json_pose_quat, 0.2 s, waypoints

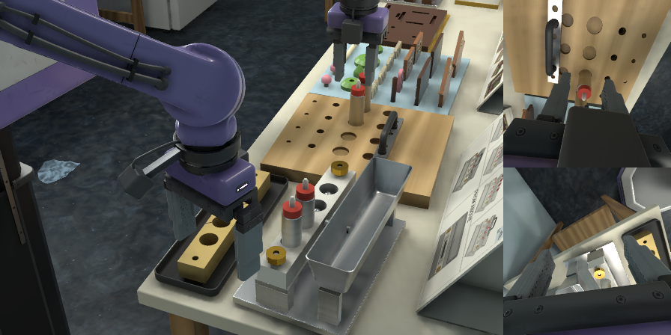R 517 -74 195, 0 0 -100, -99 16 0, 94. L 424 470 152, 1 -1 -100, -98 -20 0, 44. Base. Camera 901 -550 724, -47 68 -57, 83 55 -3
{"right": {"position": [0.517, -0.074, 0.195], "rotation": [0.002, -0.647, 0.762, 0.001], "gripper": 0.094}, "left": {"position": [0.424, 0.470, 0.152], "rotation": [0.001, 0.774, -0.633, 0.006], "gripper": 0.044}, "base": [0.000, 0.000, 0.000]}

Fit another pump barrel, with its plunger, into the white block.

{"right": {"position": [0.517, -0.075, 0.195], "rotation": [0.001, -0.647, 0.762, 0.001]}, "left": {"position": [0.413, 0.511, 0.136], "rotation": [-0.001, 0.777, -0.630, 0.000]}}
